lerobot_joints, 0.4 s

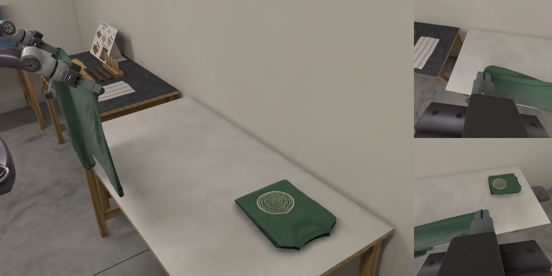R joints 18 -15 7 112 14 24 -27, 465 -295 602, 78 -14 -61, -8 -99 14, 3. L joints 17 -13 5 114 13 23 -26, 467 289 594, 77 13 -62, 6 -99 -14, 2. Torso joints 833. Base. Camera 108 -1618 1137, 44 75 -50, 84 -54 -6
{"right_j1.pos": 17.8, "right_j2.pos": -14.5, "right_j3.pos": 6.7, "right_j4.pos": 112.1, "right_j5.pos": 14.1, "right_j6.pos": 24.2, "right_j7.pos": -27.2, "right_grip.pos": 3, "left_j1.pos": 16.5, "left_j2.pos": -13.0, "left_j3.pos": 4.5, "left_j4.pos": 114.2, "left_j5.pos": 13.2, "left_j6.pos": 23.3, "left_j7.pos": -26.5, "left_grip.pos": 2, "t1.pos": 832.6, "forward.pos": 0.0, "left.pos": 0.0, "turn_left.pos": 0.0}

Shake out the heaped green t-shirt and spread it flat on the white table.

{"right_j1.pos": 17.7, "right_j2.pos": -14.6, "right_j3.pos": 6.7, "right_j4.pos": 112.1, "right_j5.pos": 13.8, "right_j6.pos": 24.2, "right_j7.pos": -27.0, "right_grip.pos": 2, "left_j1.pos": 16.5, "left_j2.pos": -13.0, "left_j3.pos": 4.5, "left_j4.pos": 114.2, "left_j5.pos": 12.9, "left_j6.pos": 23.2, "left_j7.pos": -26.3, "left_grip.pos": 0, "t1.pos": 832.7, "forward.pos": 0.2, "left.pos": 0.0, "turn_left.pos": 0.0}
